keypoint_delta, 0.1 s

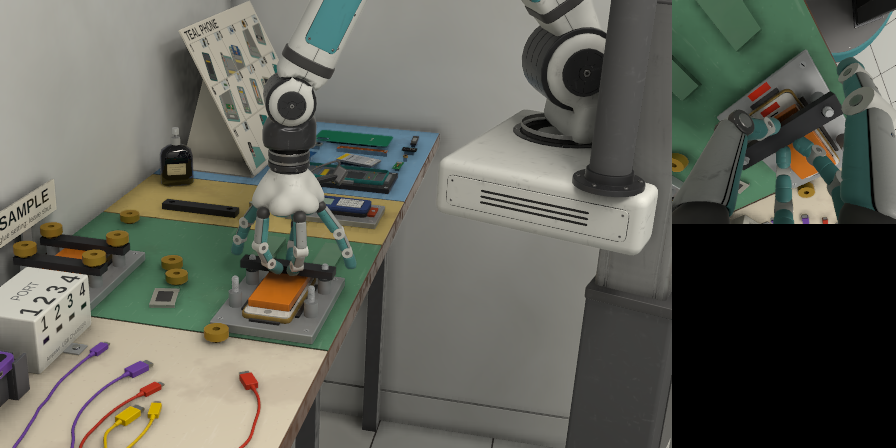R -55 596 1321, 0 100 0, -23 0 -97, 22, tips 0 -20 146, 89 -29 145, 11 15 145, -11 15 145, -89 -29 145. Base. Camera 654, 1 37 93, 100 -3 0

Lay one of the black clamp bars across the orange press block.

R500504500496500485503500514t500516491i500500500m501489496r499488495l500500500 B500500500
